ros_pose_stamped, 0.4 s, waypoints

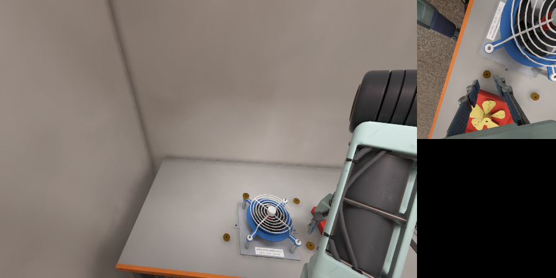R 361 -236 902, -1 0 -100, 78 62 0, 42. Base. Camera 8 144 1574, 81 9 -59, 11 -99 0
pose: {position: {x: 0.3610, y: -0.2357, z: 0.9017}, orientation: {x: -0.434, y: -0.901, z: 0.000, w: 0.004}}
gripper: {position: 0.0418}
base: {forward: 0.0000, left: 0.0000, turn_left: 0.000}

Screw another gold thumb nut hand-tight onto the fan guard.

pose: {position: {x: 0.3612, y: -0.2355, z: 0.8451}, orientation: {x: -0.218, y: -0.976, z: -0.001, w: 0.002}}
base: {forward: -0.0002, left: 0.0000, turn_left: 0.000}
